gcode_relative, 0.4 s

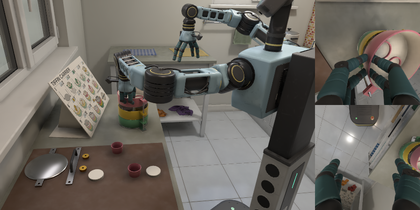R 473 48 302, 0 0 -100, 0 100 0, 112, tips 19 -66 131, 19 66 131, -19 66 131, -19 -66 131. L 462 407 151, 21 -21 -95, 66 -68 30, 0, tips 19 8 130, 19 -5 130, -19 -6 130, -19 6 131. Base. Camera -422 944 636, 70 -56 -44, -61 -79 2

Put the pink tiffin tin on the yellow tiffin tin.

T1 G91 G1 X-0.3 Y-0.1 Z0.2
T2 G91 G1 X0.3 Y-0.1 Z-16.2
